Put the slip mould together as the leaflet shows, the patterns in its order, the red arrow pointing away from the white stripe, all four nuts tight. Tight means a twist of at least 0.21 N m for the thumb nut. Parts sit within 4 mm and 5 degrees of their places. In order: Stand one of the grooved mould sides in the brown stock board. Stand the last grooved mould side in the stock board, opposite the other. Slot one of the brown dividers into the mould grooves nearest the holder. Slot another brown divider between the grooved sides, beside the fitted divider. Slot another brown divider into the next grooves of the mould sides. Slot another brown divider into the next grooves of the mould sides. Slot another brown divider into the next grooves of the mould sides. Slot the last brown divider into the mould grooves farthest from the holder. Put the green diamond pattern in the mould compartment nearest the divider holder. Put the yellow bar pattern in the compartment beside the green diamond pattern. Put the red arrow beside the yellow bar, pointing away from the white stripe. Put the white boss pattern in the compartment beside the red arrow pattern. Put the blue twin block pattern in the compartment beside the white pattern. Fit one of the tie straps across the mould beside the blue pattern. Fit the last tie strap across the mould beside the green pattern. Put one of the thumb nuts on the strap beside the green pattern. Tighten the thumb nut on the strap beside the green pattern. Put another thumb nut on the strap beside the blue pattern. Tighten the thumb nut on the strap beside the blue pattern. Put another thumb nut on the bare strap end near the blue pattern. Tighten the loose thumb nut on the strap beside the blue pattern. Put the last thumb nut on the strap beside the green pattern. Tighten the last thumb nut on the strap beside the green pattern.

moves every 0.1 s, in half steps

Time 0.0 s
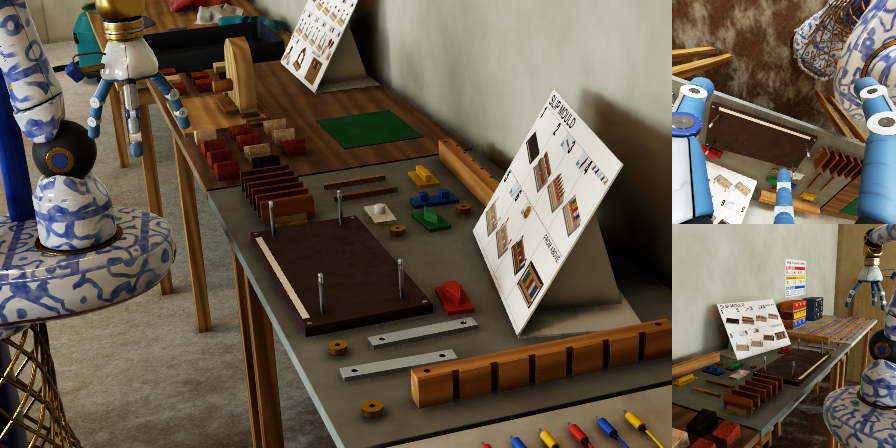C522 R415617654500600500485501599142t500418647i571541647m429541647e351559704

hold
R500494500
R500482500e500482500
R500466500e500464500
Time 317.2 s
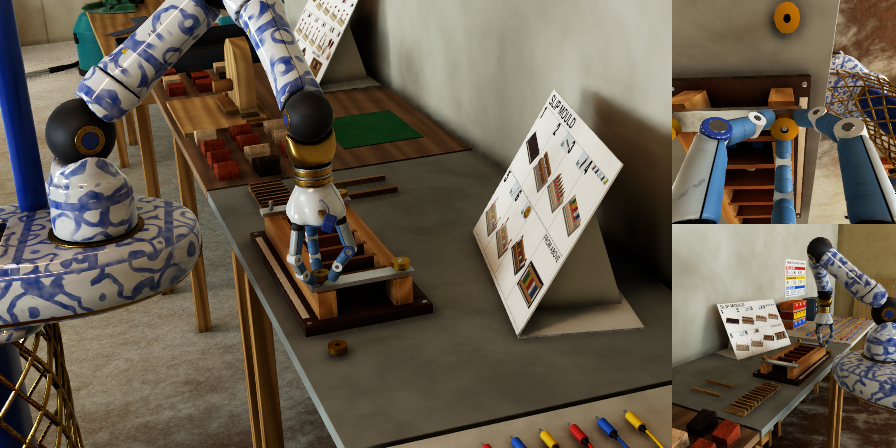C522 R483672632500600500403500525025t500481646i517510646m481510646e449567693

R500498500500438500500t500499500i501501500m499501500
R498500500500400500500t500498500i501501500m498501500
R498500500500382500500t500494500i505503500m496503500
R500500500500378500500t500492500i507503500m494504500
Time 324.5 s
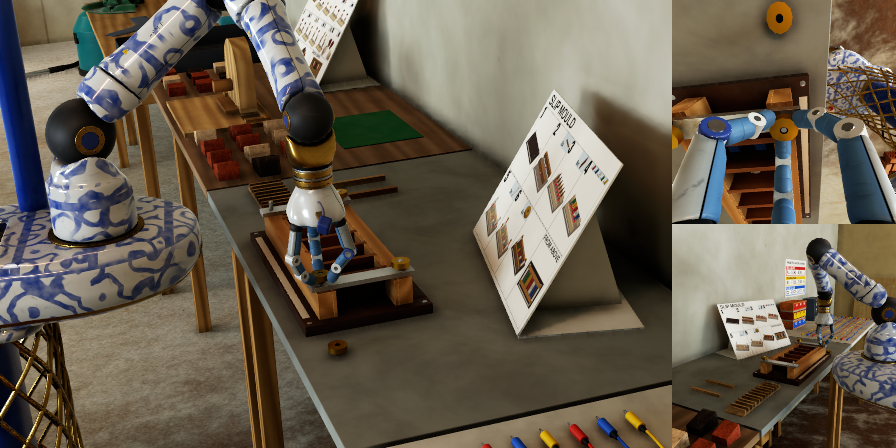C522 R483673632500600500406500534023t500481645i516509645m481510646e450568693

R502498500500490500500t500499500i501501500m499500500
R500498500500476500500t500498500i501500500m499500500
R498500500500438500500t500498500i501500499m499500499
R498500500500400500500t500494500i505503499m496503499
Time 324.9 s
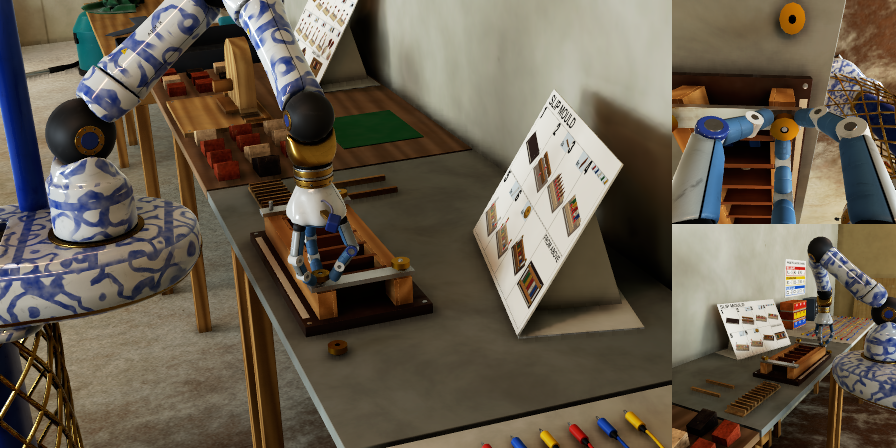C522 R483672632500600500401500512028t500479645i518511645m479510646e449566691

R498500500500380500500t500492501i506504501m495505500
R500498500500376500500i506503501
R500498500500376500500m498502501e484476465
R500500500502378500500i502501501
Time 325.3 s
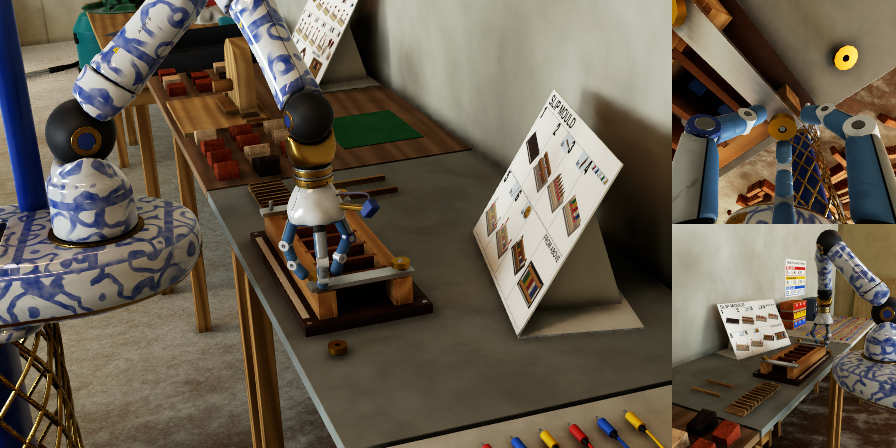C522 R483672632500600500428500431042t500471646i524514646m474515646e445559684

R498500500502378502500
R498500500500378500500
R500498500500378500500
R500498500502376500500
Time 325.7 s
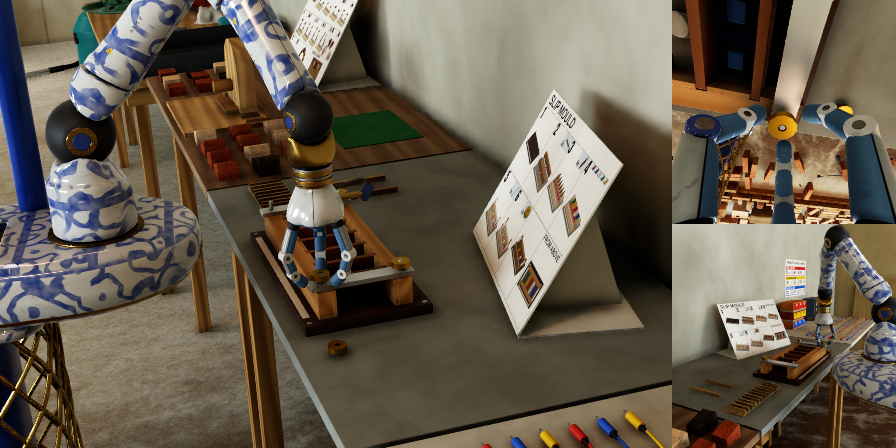C522 R483672632500600500509500400043t500471646i525515647m474515647e441555676

R500500500502376500500
R500500500502378500500
R500500502500378500500
R500500500500378500500
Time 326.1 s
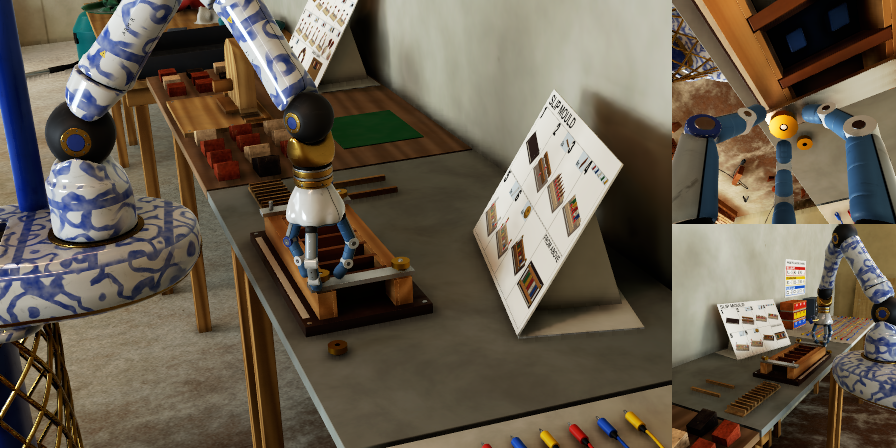C522 R483672632500600500584500445043t500471646i525515647m474515647e437552668

R500498500502378500500
R500498500502378500500
R500500500502378500500e490496476
R500500500500378500500
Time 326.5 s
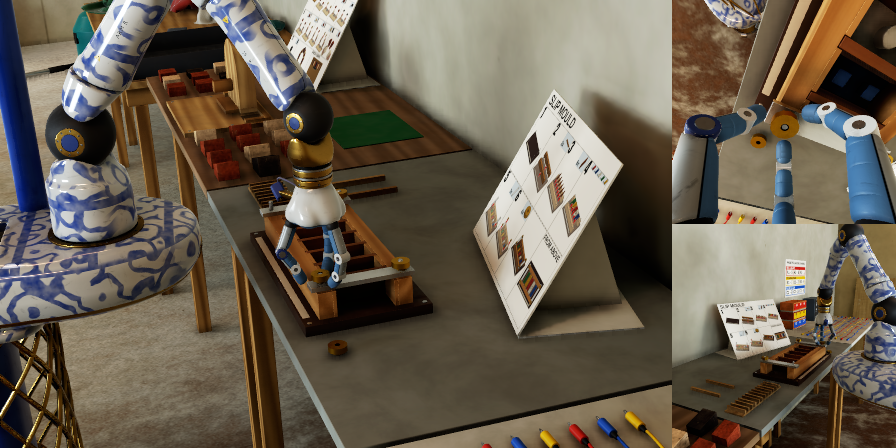C522 R483672632500600500595500531043t500471646i525515647m474515647e435551661

R500500502500378500500
R500500500500378500500
R500500500502378500500
R500500500502376500500
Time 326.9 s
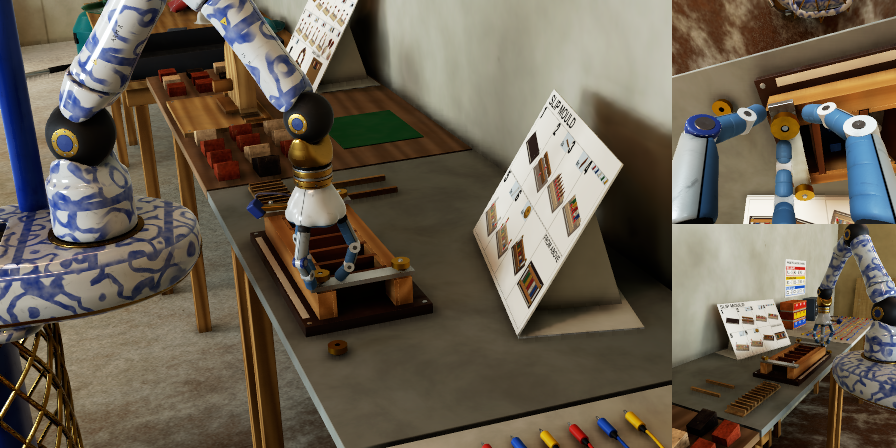C522 R483672632500600500535500594043t500471646i525515647m474515647e432550655

R500500500500378500500
R500498500500378500500
R500498500500376500500
R500500500502386500500
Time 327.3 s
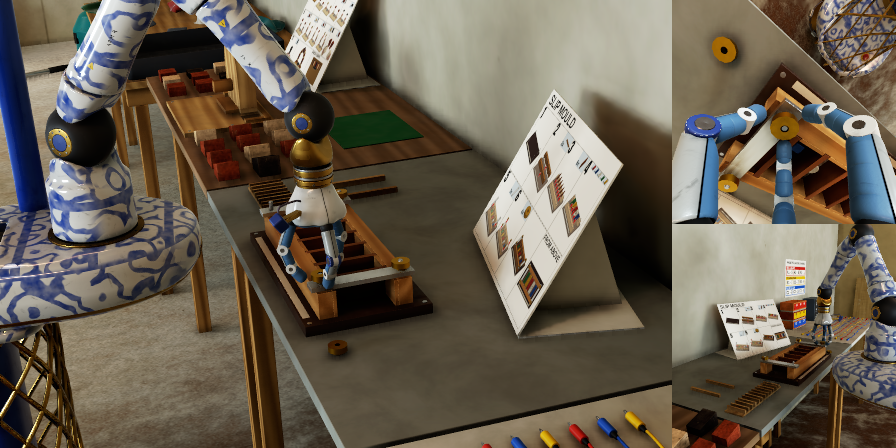C522 R483672632500600500448500586043t500471646i525515647m474515647e430550649

R500500500502428500500
hold
R498500500500496500500
hold
